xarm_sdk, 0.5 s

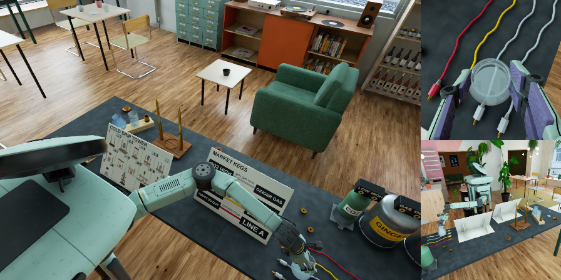R 525 -678 130, 25 -52 -82, -91 -42 0, 51. Base. Camera 31 -477 1073, 64 34 -69, 51 -86 5
arm.set_servo_cartesian([525.5, -677.7, 130.5, -179.8, -34.9, -65.0])
arm.set_gripper_position(362)
base.move(0.0, 0.0, 0.0)

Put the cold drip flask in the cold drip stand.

arm.set_servo_cartesian([516.0, -585.0, 209.3, -180.1, -34.8, -56.1])
arm.set_gripper_position(296)
base.move(0.1, 0.0, 0.0)
